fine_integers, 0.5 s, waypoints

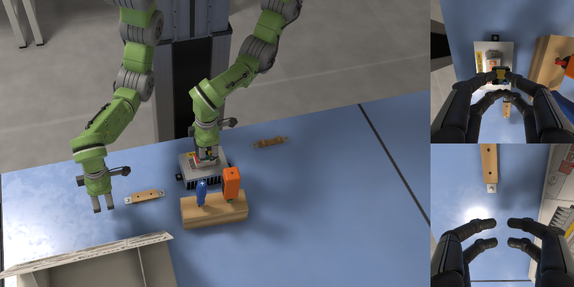R 368 -375 82, 0 0 -100, 100 0 0, 16, tips 18 -16 131, 18 16 131, -18 16 130, -18 -16 131. L 322 -61 137, 0 1 -100, 100 -1 0, 11, tips 19 10 147, 18 -16 146, -18 -4 146, -18 7 146. Base. Camera 1110 -315 1319, -56 20 -81, 28 96 5
36818,-37545,8155,-22174,-22244,-39,1566,1843,-1604,13098,1842,1562,13063,-1842,1580,13008,-1842,-1567,13067,32220,-6121,13736,-22330,-22066,-144,1066,1871,1047,14656,1842,-1618,14612,-1842,-388,14590,-1842,695,14613,0,0,0

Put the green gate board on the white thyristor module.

36824,-37552,8150,-22180,-22247,-59,1586,1843,-1647,13098,1842,1572,13056,-1842,1590,13001,-1842,-1541,13048,30477,-9938,13294,-22156,-22228,15,0,1871,8,14202,1842,42,13951,-1842,1020,13861,-1842,-842,13867,10,-6,0
